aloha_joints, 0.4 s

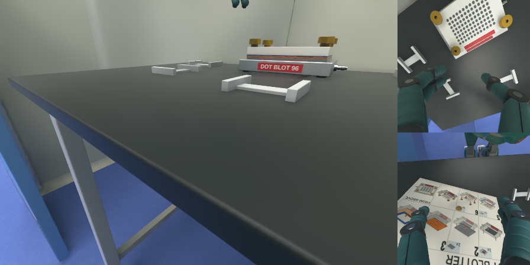R joints 160 80 -73 119 138 -107 -7, 330 -171 256, 0 0 -100, 0 100 0, 126, tips 0 -75 146, 12 74 147, -12 74 147. L joints 128 76 -68 91 -76 106 -73, 550 255 146, 1 1 -100, -50 -87 -1, 65, tips 0 42 145, 12 -41 146, -12 -41 147. Torso joints 289. Base. Head 40 25. Camera 156 59 52, 69 58 -42, 64 -77 0
[2.242, 1.319, -1.191, 1.587, -1.322, 1.856, -1.268, 0.52, 0.000, 0.042, 0.145, 0.012, -0.041, 0.146, -0.012, -0.041, 0.147, 2.787, 1.398, -1.268, 2.079, 2.403, -1.871, -0.126, 1.00, 0.000, -0.075, 0.146, 0.012, 0.074, 0.147, -0.012, 0.074, 0.147, 0.289, 0.000, 0.000, 0.000, 0.698, 0.437]

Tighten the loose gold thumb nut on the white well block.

[2.346, 1.405, -1.212, 1.725, -1.205, 1.896, -1.170, 0.52, 0.000, 0.042, 0.146, 0.012, -0.042, 0.147, -0.012, -0.041, 0.147, 2.787, 1.398, -1.268, 2.079, 2.402, -1.871, -0.126, 1.00, 0.000, -0.075, 0.146, 0.012, 0.074, 0.147, -0.012, 0.074, 0.147, 0.289, 0.000, 0.000, 0.000, 0.697, 0.437]
